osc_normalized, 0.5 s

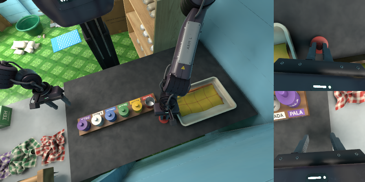R 292 -312 112, 20 -3 -98, -14 -99 0, 60. L 557 157 29, 19 -7 -98, -34 -94 0, 17. Base. Camera 654 14 693, -41 10 -91, 40 91 -8

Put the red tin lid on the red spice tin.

[0.000, 0.000, 0.000, 0.000, 0.000, 0.000, -0.08, -0.030, -0.011, 0.290, 0.001, -0.001, -0.006, 0.82, 0.000, 0.000, 0.000]
